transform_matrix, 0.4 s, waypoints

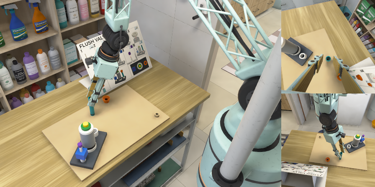R 659 237 126, 18 32 -93, 87 -50 0, 46. Camera -122 676 946, 53 -52 -67, -68 -74 3
matrix: 0.461 0.868 0.182 0.659 0.807 -0.496 0.321 0.237 0.369 -0.001 -0.930 0.126; gripper: 0.046

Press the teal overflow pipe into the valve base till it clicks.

matrix: 0.461 0.868 0.185 0.659 0.806 -0.497 0.321 0.237 0.371 0.001 -0.929 0.126; gripper: 0.006
